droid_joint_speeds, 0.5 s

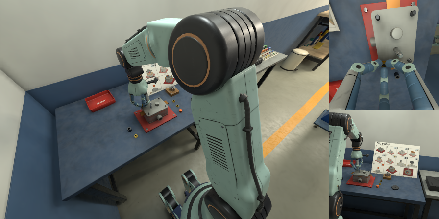R joints -4 15 91 -3 65 -138, 474 28 97, -4 -4 -100, -81 59 1, 10, tips 0 -13 146, 11 6 146, -11 6 146. Torso joints 157. Camera 47 168 554, 55 -36 -76, -55 -84 0

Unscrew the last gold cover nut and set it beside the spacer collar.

[0.00, -0.02, -0.06, 0.00, 0.08, 2.13, 0.86, 0.000, -0.010, 0.001, 0.009, 0.005, 0.000, -0.009, 0.005, 0.001, 0.000]
